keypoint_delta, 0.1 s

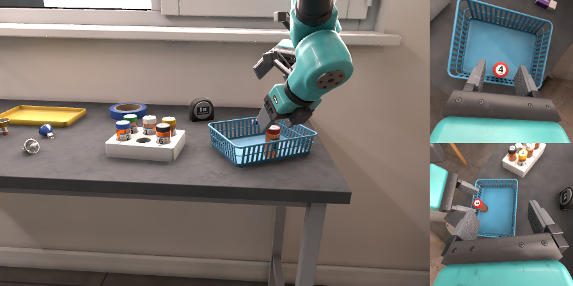R 148 166 847, -67 56 -48, -59 -1 81, 94. L 140 242 721, -28 77 58, 90 0 44, 56. Camera 335, 1 38 92, 100 -2 0

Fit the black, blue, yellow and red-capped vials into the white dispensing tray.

R500500500 L496512508500500500500500500
